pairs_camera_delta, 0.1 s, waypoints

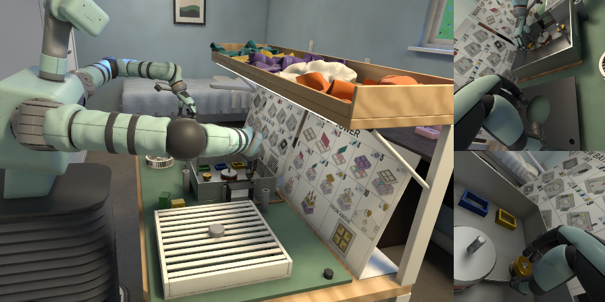R 79 70 1104, 2 85 52, 30 -50 81, 33, tips 12 16 104, 18 62 105, 3 63 105. L -162 -130 1317, -4 93 37, -82 -24 51, 19, tips 14 -17 90, 14 -61 92, 5 -36 62. Base. Camera 521, 4 -93 -37

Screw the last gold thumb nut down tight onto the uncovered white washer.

R: position x=-1 y=+0 z=+1 rotation rx=+1.5 ry=-21.0 rz=-8.3 grip=-1 thumb thumb_x=+0 thumb_y=+0 thumb_z=+0 index index_x=+0 index_y=+0 index_z=+0 middle middle_x=+0 middle_y=+0 middle_z=+0 | L: position x=+0 y=+0 z=+1 grip=+1 thumb thumb_x=-1 thumb_y=+0 thumb_z=+0 index index_x=+1 index_y=+0 index_z=+0 middle middle_x=+0 middle_y=+0 middle_z=+0 | base forward=+0 left=+0 turn_left=+0.0
